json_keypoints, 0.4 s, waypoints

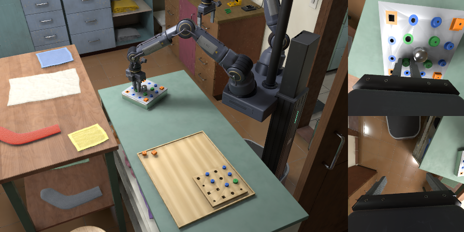R 446 -1 309, 0 0 -100, 0 100 0, 110. L 534 501 55, 0 0 -100, -100 -10 0, 20. Base. Camera -692 1521 1157, 52 -57 -64, -74 -67 -1
{"right": {"points": [446.0, -0.6, 429.3, 445.7, -65.8, 309.4, 445.7, 64.2, 309.1]}, "left": {"points": [534.5, 501.1, 175.3, 514.0, 498.6, 55.4, 554.1, 502.5, 55.2]}, "base": [0.0, 0.0, 0.000]}

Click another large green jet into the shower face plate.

{"right": {"points": [445.9, -0.8, 428.8, 445.8, -65.9, 308.9, 445.8, 64.1, 308.8]}, "left": {"points": [535.2, 501.4, 176.9, 508.9, 498.2, 56.9, 560.9, 503.2, 56.8]}, "base": [-0.4, 0.1, 0.000]}
